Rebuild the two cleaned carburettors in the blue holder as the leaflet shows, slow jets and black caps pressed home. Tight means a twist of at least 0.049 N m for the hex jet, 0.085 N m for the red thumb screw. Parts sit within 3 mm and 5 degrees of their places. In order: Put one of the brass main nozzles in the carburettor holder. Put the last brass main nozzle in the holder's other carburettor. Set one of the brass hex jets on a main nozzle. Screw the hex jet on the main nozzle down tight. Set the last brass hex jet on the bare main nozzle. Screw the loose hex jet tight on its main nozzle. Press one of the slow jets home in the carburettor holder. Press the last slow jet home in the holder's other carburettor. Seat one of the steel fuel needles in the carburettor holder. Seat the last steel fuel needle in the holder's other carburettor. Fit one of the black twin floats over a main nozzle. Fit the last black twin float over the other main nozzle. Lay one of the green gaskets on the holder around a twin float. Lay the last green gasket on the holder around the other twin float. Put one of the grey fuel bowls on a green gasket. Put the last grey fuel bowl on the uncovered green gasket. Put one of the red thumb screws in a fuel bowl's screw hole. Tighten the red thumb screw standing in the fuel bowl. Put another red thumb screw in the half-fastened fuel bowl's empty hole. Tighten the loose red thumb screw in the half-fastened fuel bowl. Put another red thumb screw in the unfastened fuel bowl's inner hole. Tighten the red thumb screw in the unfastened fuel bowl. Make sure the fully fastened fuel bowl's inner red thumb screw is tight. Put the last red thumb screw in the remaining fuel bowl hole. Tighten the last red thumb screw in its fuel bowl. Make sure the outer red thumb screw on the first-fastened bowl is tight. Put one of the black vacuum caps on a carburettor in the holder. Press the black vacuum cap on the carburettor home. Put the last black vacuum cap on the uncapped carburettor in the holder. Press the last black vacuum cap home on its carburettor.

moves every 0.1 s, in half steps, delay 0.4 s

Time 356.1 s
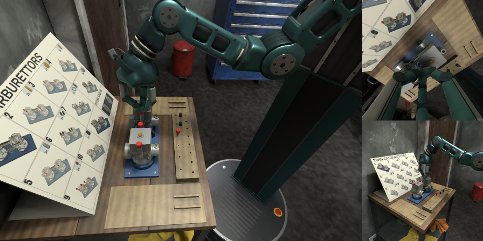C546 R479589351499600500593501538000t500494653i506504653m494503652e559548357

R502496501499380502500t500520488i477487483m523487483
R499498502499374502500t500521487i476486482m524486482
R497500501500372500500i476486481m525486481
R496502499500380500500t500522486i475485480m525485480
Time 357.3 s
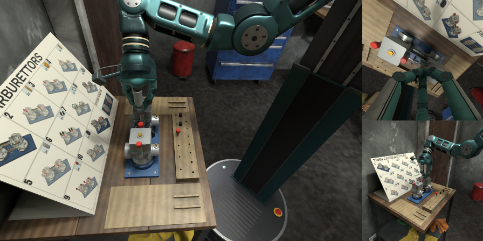C546 R479589351499600500506500600000t500493653i507504653m495503652e546540362

R501498498499580502500t500513494i486492492m513493493
R501488498499526502500t500514493i485491491m514492492
R498488499500460500500
R497492501500408500500
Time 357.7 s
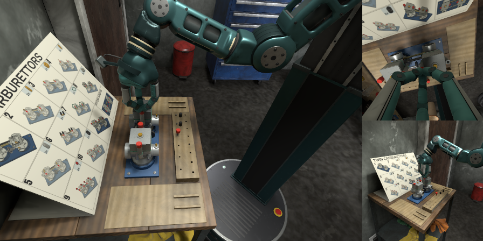C546 R479589351500600500581500559000t500493653i507504653m495503652e557547358

R499496502500380500500t500514492i484491490m516491490
R499498502499372502500t500515492i483490489m517490489
R497498501499372502500t500516491i482490488m518490488
R496502499498380499500t500517490i481489487m519489487
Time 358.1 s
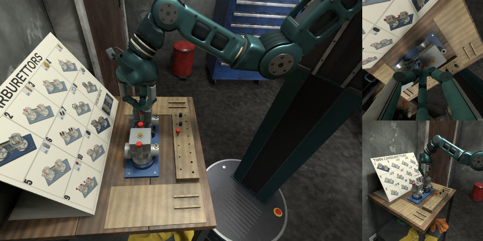C546 R479588351501600500583499556000t500493653i506504653m494503653e556546359

R498512499498422499500t500515492i484491489m516491489
R501522498500476500500t500507496i493496495m507496496
R502520501500544500500t500505497i496498497m504498497
R502514501500596500500t500508495i491495494m508495495
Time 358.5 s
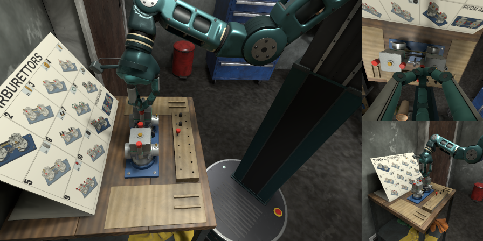C546 R479587351500600500519500598000t500493653i506504653m494503652e547541362

R502514501500624500500t500516490i481489487m518490488
R500514500501630498500t500522487i475486482m524486483
R500512500501632498500
R501510498500624500500t500523487i475486481m524486482
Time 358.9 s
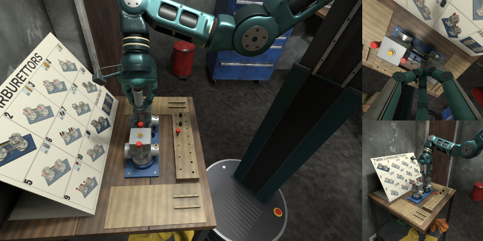C546 R479589351500600500505500600000t500493653i507504653m494503652e546540362

R501498498499582502500t500523486i474485480m525485481
R498488499499526502500t500524485i473485479m526485480
R498486499500458500500
R500490500502406501500t500521487i476486482m524486482
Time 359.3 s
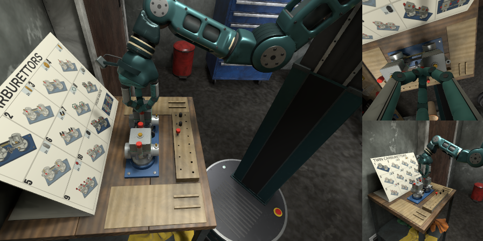C546 R479589351501600500581499559000t500493653i506504652m495503652e557547358

R502496501499380502500t500523485i474485479m526485479
R499498502499374502500
R495500502499372502500
R496502500500380500500
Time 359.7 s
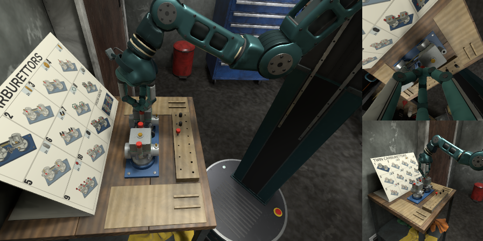C546 R479587351501600500582499557000t500494653i506503652m495503652e556546359

R498512499498422499500
R501522498498478499500t500517489i480489485m520489486
R502520501500546500500t500511494i488493492m512493493
R502514501502596501500t500507497i493496496m507496497
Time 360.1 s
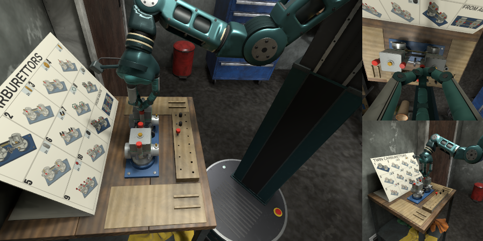C546 R479587351499600500508500600000t500494653i506503652m495503652e544538362

R502514501501624498500t500508496i492495495m507496496
R501514498499630497500t500509495i490494494m509495495
R501514498500630500500t500511494i488493493m510494494
R501512498500622500500m512493494
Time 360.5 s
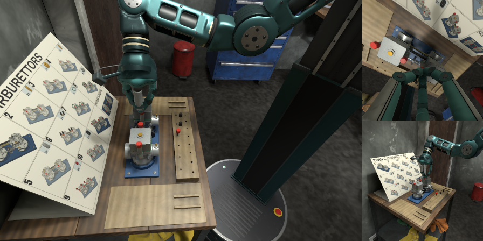C546 R479589351499600500506500600000t500493653i507504653m495503652e546540362

R501512498499580502500t500512494i486492492m513493493
R499512497499534502500t500513493i485492491m514492492
Rt500514493i484491490m515492491
Rt500515492i484491489m516491490
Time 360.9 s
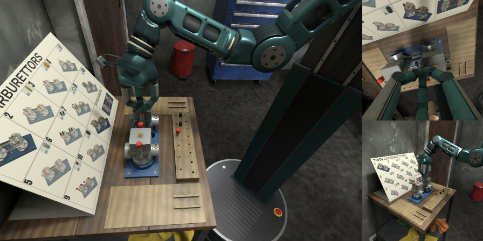C546 R479589351500600500581500559000t500493653i507504653m495503652e557547358

R499510497t500516491i483490488m517490489
R499500497i482489488
R499488497501494498500t500517490i481489486m519489487
R498486499500452500500t500518490i480488486
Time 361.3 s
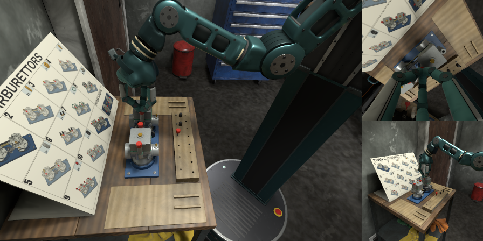C546 R479589351499600500593501538000t500493653i506504653m495503652e559548357

R499490502500406500500t500519489i479488485m521488485
R501496503499380502500t500520489i478487484m522487485
R499498502499374502500t500520488i477487483m523487484
R497500501499372502500t500521487i476486482m524486482
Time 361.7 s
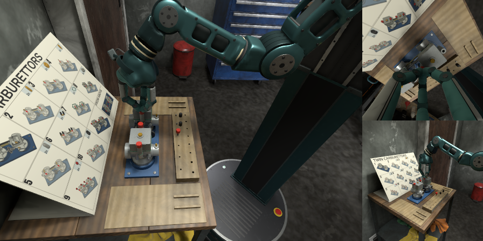C546 R479588351501600500591499542000t500493653i506504652m494503652e558547358

R496502499500380500500t500522486i475486481m525486481
R496512499498422499500t500523486i475485480m525485480
R499522497498476499500t500517490i481489487m519489487
R502520501500544500500t500510494i489494493m511494493
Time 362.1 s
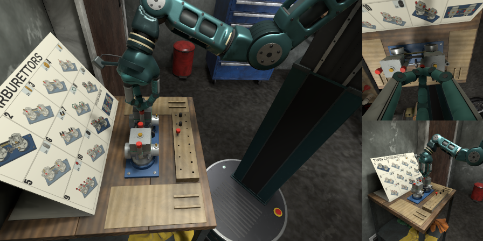C546 R479587351500600500531500595000t500494653i506503652m495503652e547541362

R502514501502596501500t500508496i493496496m507496496
R502514501501624498500i491495495m508495496
R502514501501630498500t500510495i489494494m510494495
R503514499500632500500t500511494i488493493m511494494
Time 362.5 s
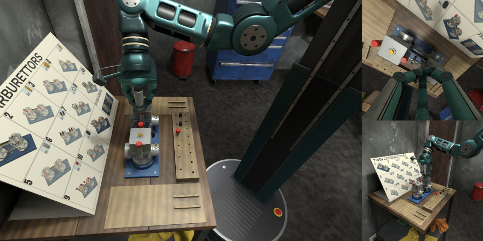C546 R478589351500600499489501599000t500494653i506504653m495503652e543538362

R503510499500622500500t500512494i487493492m512493493
R501500498499580502500t500513493i486492491m513493492
R499488497499526502500t500514493i485491491m514492492
R498486499500460500500t500515492i484491489m515491490
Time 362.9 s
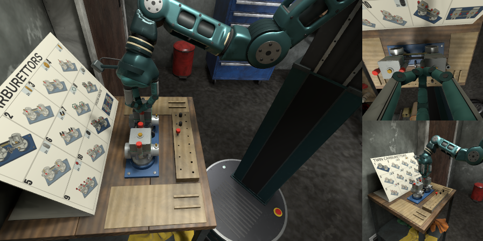C546 R479589351500600500566500575000t500493653i507504653m495503652e555546359

R499490502500408500500i483490489m517490490
R499496502500380500500t500516491i482490488m518490488
R499498502499372502500t500517490i481489487m519489487
R497500501499372502500t500518490i480489486
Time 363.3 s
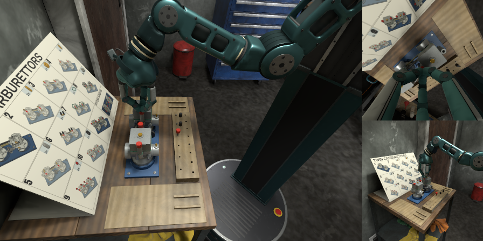C546 R479588351500600500591500542000t500493653i506504653m494503652e558547358

R496502499499380502500t500518489i479488485m520488485
R499512497498422499500t500519488i479488484m521488484
R501522498498476499500t500517490i481489487m519489487
R502520501500544500500t500510494i489494493m510494493
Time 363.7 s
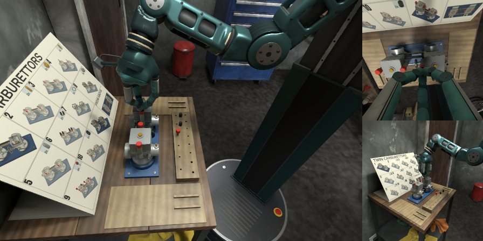C546 R479587351500600500541499591000t500493653i506504653m494503652e550543361

R501514503502596501500t500504497i497498498m504498498
R501514503501624498500m503498498
R502514501501632498500
R502514501500632500500i497498498
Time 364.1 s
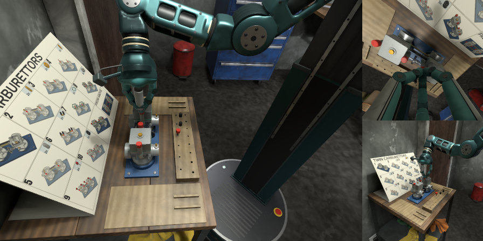C546 R479589351500600499486501599000t500494653i506503652m495503652e542536362

R502510501500622500500
R502498501499580502500t500508496i493496496m508496496
R500486500499526502500t500516491i482490488m517490489
R498486499499460502500t500524485i474485479m526485479
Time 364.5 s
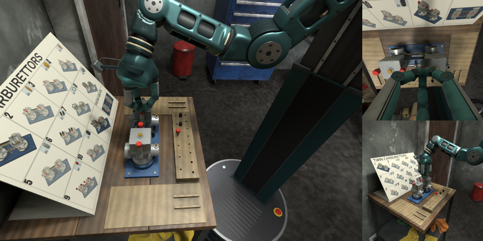C546 R479589351500600501566500575000t500492653i506504652m494504652e556546359

R497492501500408500500m526485480
R499498502500380500500i475485480
R499498502500372500500
R497498501499372502500
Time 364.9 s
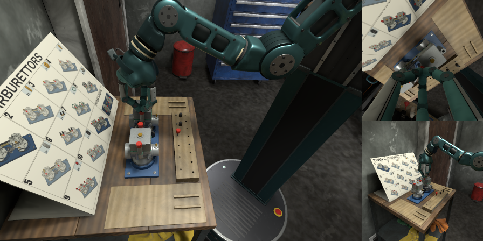C546 R479588351500600500591500542000t500493652i506504652m494503651e558547358

R496500499497380501500t500523486i474485480m526485480
R499512497498422499500t500520488i477487483m523487483
R501524498500476500500t500513492i485491490m515491490
R502522501500544500500t500507496i493496496m507496496
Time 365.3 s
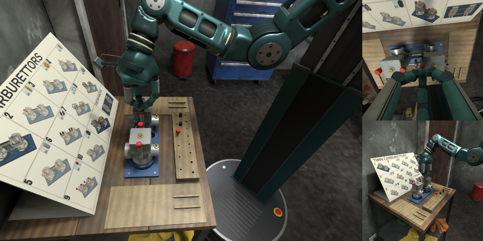C546 R479587351500600501530499595000t500494652i506503651m495503651e547541362

R501514503500596500500t500503498i497498499m503498499
R502514501501624498500i498499499
R502514501501630498500t500512493i488493492m512493492
R502514501501632498500t500520488i479488484m521488484
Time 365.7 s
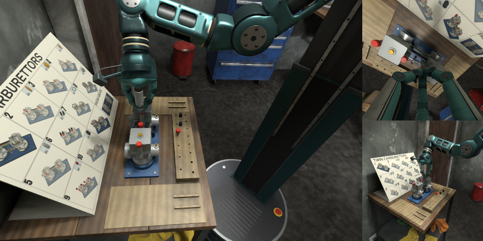C546 R479589351499600500489500599000t500493653i506503652m494503652e544538362

R500512500500622500500t500523487i475486481m524486482
R501510498499580502500t500518490i480488486m519489487
R501510498499534502500t500515492i483490489m516491490
Rt500511495i488493493m511494494
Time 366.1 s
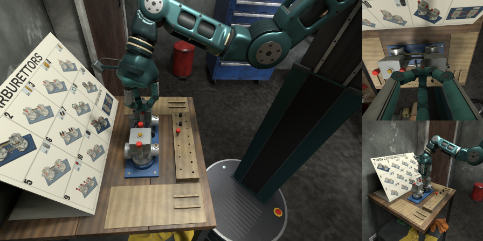C546 R479589351500600500566500575000t500493652i507504652m495503651e555546359

R499510497500502500500t500508497i492496496m507496497
R499508497
R501498498t500509496i490494495m509495496
R501488498500494500500t500510495i489494494m510494495
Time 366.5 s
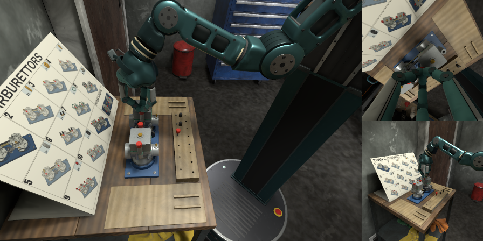C546 R479589351500600500593500538000t500494652i506504652m495503651e559548357

R500486500500452500500t500511494i488493493m512493493
R500490500500406500500t500512493i487493492m513493492
R499496502500380500500t500513493i486492491m514492491
R497498501500374500500t500514493i485491491m515491491
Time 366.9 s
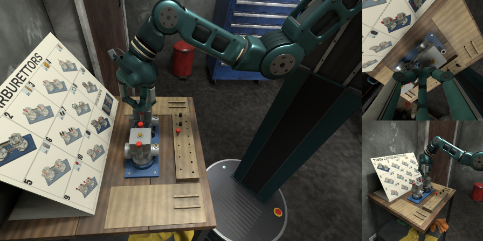C546 R479589351500600500592500538000t500493654i507504653m494504652e559548357

R496500500499372502500t500514492i484491490m516491490
R496502499497380501500t500515492i483490489m517490489
R498514499498422499500t500513493i486492491m514492491
R500522500500476500500t500506497i495497497m505497497
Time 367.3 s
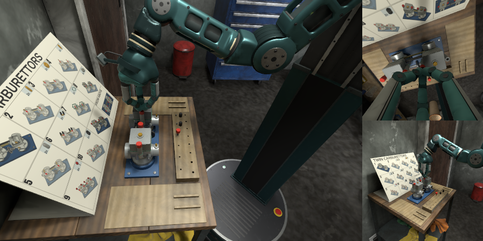C546 R479587351500600500551500586000t500493653i506504653m494503652e550543361

R502520501500544500500t500505497i496498497m504498497
R502514501500596500500t500508495i491495494m509495495
R502514501501624498500t500517490i481489487m518490488
R503512499501630498500t500520488i477487483m522487484
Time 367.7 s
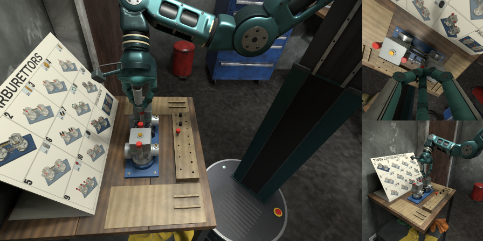C546 R478589351500600500486500599000t500493653i506504653m494503652e542536362

R503512499500630500500t500521488i476486483m523487484
R501510498500624500500t500518491i481489487m519489488
R501498498499582502500t500513494i486492492m514492493
R501488498499526502500t500509496i491495495m508495496
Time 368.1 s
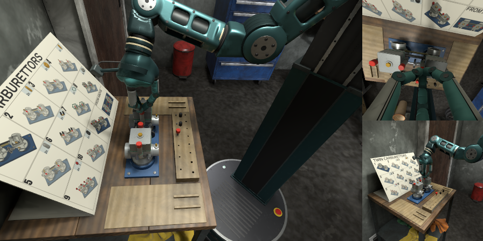C546 R479589351500600500537500593000t500493653i506504652m494503651e550542361

R498486499500458500500t500509496i492495496
R497490501502406501500t500509495i491495495
R499496502500380500500t500510495i489494494m510494494
R499500502499374502500t500511494i488493493m511493493
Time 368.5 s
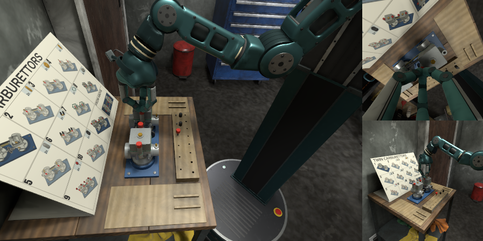C546 R479589351500600500592500539000t500493654i506504653m494503653e559548357

R497498501499372502500t500512493i487493492m512493492
R496502499500380500500t500513493i486492491m514492492
R496512499498422499500m514492491
R500524500498476499500t500507496i493496496m506496496
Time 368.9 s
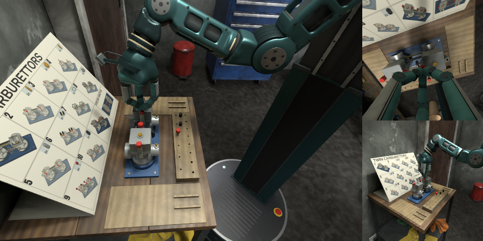C546 R479587351500600500551499586000t500493654i507504653m494503653e551543361

R502520501500544500500t500505497i495497497m504498497
R502514501502596501500t500509495i491495494m508495495
R502512501501624498500t500517491i481489487m518490489
R502512501501630498500t500518490i480489486m519489488
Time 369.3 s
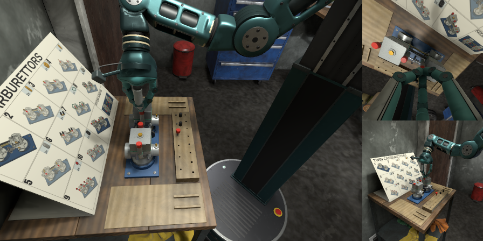C546 R478589351500600500485500599000t500493654i507504653m494503652e542536362

R502512501500632500500t500519490
R501510498499624502500t500514493i485492491m514492492
R501498498499580502500t500509496i491495495m509495496
R500488500500526500500t500508496m508495496
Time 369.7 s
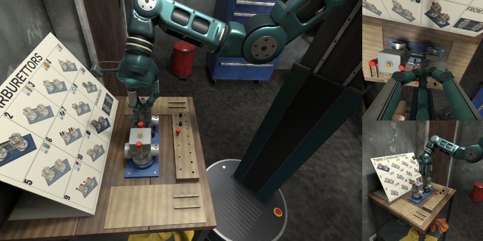C546 R479589351500600500547500588000t500493653i506504653m494503651e553544360

R498486499500460500500t500510495i490494494m510494495
R497490501499408502500i489494493m511494493
R499496502499380502500t500512494i488493493m512493493
R499498502499372502500t500512493i487492492m513492492
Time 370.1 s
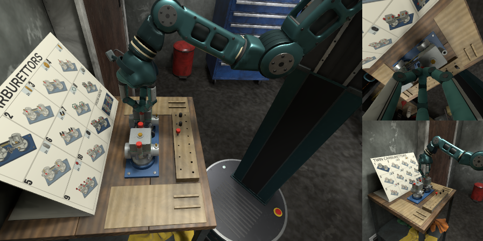C546 R479589351500600500592500539000t500493654i507504653m494503652e559548357

R498500499500372500500t500513493i486492491m514492491
R496502499500380500500t500514492i485491490m515491490
R496514499500422500500t500512494i487493492m512493493
R498522499498476499500t500505497i495497497m504497498
